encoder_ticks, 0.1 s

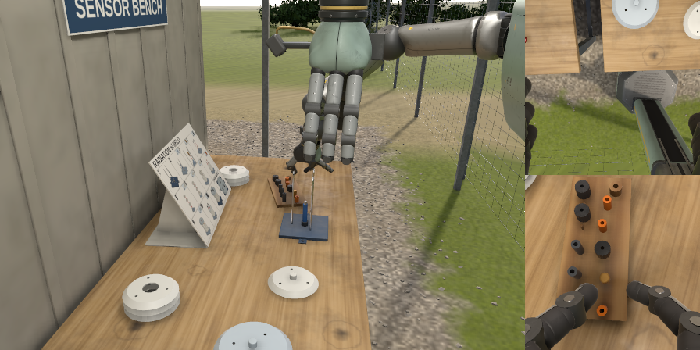R joints 87 34 -127 75 -63 -27 -74, 628 -433 127, 26 -52 -81, -87 -49 3, 23, tips 0 -22 145, 23 102 129, 0 20 147, -23 103 129. L joints 157 51 -140 113 -84 36 -134, 448 353 497, 0 -1 -100, 0 -100 1, 126, tips 0 76 145, 23 -74 147, 0 -74 147, -23 -74 147. Torso joints 939. Base. Camera 397 915 660, 25 -89 -38, -96 -26 0
3040,2438,608,2898,1331,1740,1201,23,0,-22,145,23,102,129,0,20,147,-23,103,129,3830,2630,456,3334,1094,2461,526,126,0,76,145,23,-74,147,0,-74,147,-23,-74,147,939,0,0,2048

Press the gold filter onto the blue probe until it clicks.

2968,2473,611,2921,1482,1568,1038,23,0,-21,145,23,102,129,0,20,147,-23,103,129,3829,2630,456,3333,1094,2461,526,126,0,76,145,23,-74,147,0,-74,147,-23,-74,147,938,0,0,2048
